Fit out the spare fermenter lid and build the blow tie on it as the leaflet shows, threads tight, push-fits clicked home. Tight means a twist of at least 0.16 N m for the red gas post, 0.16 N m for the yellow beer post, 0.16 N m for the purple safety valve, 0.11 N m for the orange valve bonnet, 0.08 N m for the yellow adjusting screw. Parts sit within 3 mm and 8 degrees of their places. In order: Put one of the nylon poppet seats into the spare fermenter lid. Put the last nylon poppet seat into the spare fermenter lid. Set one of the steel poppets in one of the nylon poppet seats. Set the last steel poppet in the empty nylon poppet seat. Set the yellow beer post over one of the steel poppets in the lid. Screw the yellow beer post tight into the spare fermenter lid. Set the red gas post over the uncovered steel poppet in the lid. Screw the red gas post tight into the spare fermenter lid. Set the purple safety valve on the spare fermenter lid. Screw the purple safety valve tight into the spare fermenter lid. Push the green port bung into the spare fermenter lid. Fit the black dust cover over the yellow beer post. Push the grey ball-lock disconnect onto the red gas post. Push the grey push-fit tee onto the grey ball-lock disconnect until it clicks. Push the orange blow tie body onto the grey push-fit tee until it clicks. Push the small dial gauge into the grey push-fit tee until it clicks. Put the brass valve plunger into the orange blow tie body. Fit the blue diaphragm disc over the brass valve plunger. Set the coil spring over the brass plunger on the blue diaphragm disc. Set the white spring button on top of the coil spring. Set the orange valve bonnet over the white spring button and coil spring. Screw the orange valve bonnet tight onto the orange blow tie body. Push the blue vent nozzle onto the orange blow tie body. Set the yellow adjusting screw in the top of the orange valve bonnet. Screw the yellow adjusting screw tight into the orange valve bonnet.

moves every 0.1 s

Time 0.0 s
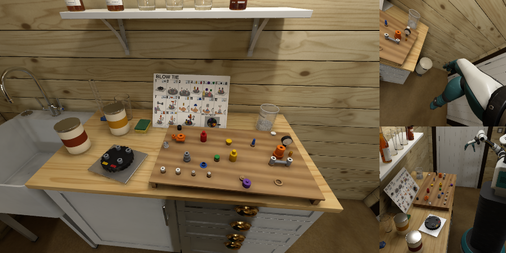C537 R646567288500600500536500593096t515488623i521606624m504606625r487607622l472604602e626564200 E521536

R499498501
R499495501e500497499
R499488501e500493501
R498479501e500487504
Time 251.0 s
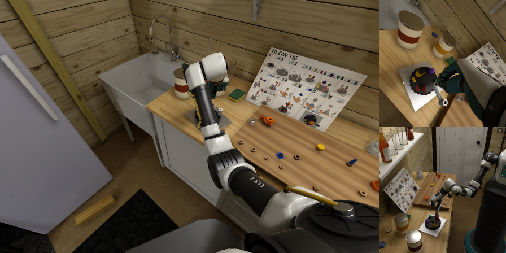C548 R527614397500600500533500594000t516545623i524551625m506550624r490541557l478542551e529610308 E479548

R499496497r500502499
R500498499
hold
hold
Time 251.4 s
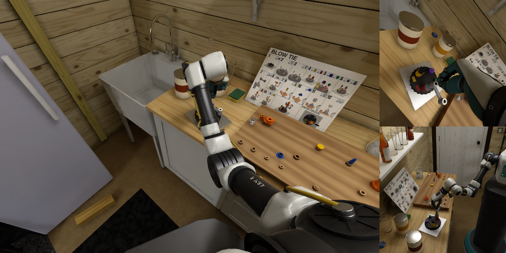C548 R527614397500600500533500594000t516545623i524551625m506550624r490543556l478542551e529610308 E479548

Rt501516494i497493497m499494497r500501499l500500499
Rt501507498i499498499m499498499r500501498l500501498
Rt500501499i499500500m499501500r500500499l500500499
Ri500499500r500499502l501499502
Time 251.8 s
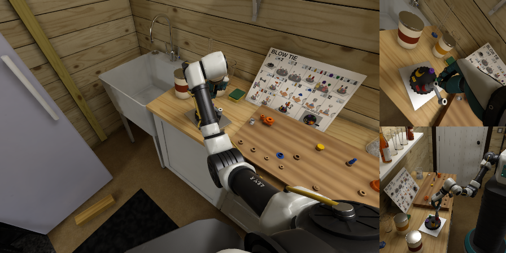C548 R527614397500600500533500594000t516544624i524553626m505551625r490544555l478543550e529610308 E479548

R500497499i500499500r500499502l500499501
R505493498500501500500t500494500i501506500m500507501l500499501
R514491497500502500500t500480502i501518501m501520502r500498505l501498505
R530497495501505500500t500471501i501521500m501526501r500498508l501498505
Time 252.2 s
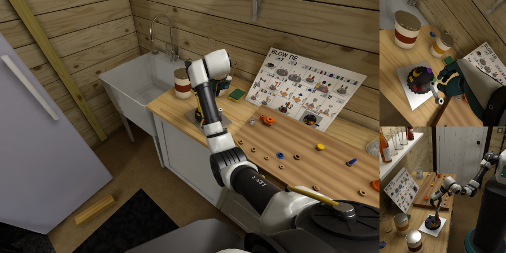C548 R531612397500600500535500594018t515531625i525564626m506565626r490541559l478540554e531609309 E479548

R544508493500507500500t500476500i500521499m500521499
R552514491500508500500i499512499m500511499r500499504l500500502
R554515491500508500500r500500502l500500502
R553515492500508499500t500499500r500500502
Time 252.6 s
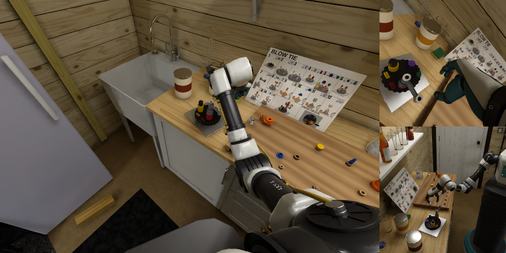C548 R552618394500600500546500589052t515513624i524580625m506581625r490540565l478540557e549613306 E479548

R553515492500509499500l500500502
R552514492500509500500
R553514491500509500500
R553514491500508500500l501500501
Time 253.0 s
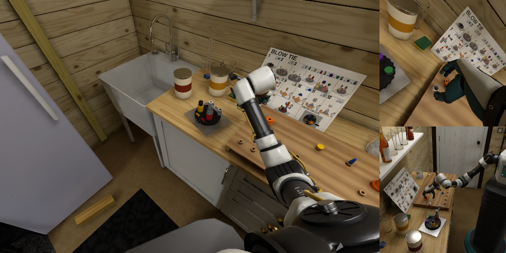C548 R574625391500600500556500583052t515513624i524580625m506581625r490540566l478540559e570612300 E479548

R552514492501508500500
R550514492501509500500
R543513493500508500500
R531515495500505499500
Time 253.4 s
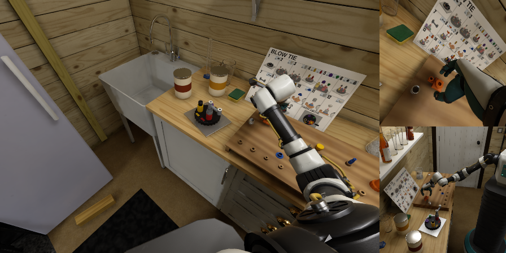C548 R594632388499600500565500576052t515513624i524580625m506581625r490540566l479540559e588607293 E479548

R517515497
R506510498
R502503499
hold
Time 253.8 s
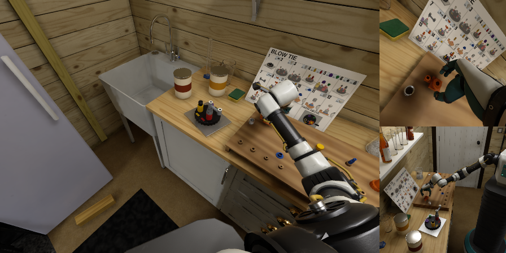C548 R597636388500600500566500575052t515513624i524580625m506581625r490540566l479540559e591606290 E479548

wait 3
R498498499
R497498500
hold
hold
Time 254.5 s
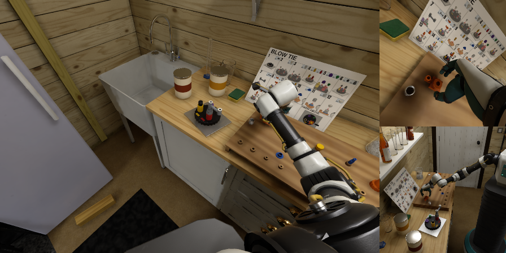C548 R596636388500600500566500575052t515513624i524580625m506581625r490540566l479540559e590606291 E479548

hold
R499505499
R499513499
R499517499
